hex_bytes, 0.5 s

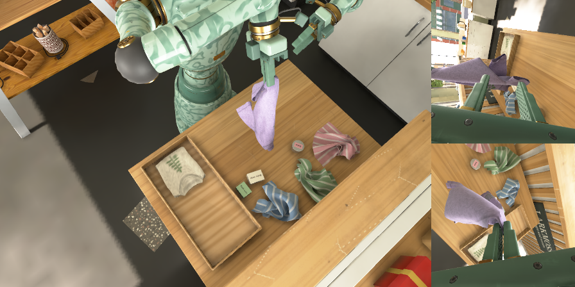R 135 565 383, 21 88 -43, 36 -48 -80, 4. L 270 691 599, -71 44 -55, 35 90 26, 44. Base. Camera 1011, -1 94 34, 100 1 0

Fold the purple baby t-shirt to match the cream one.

7F582481888664FB8FFDB800800800800800800992800800800
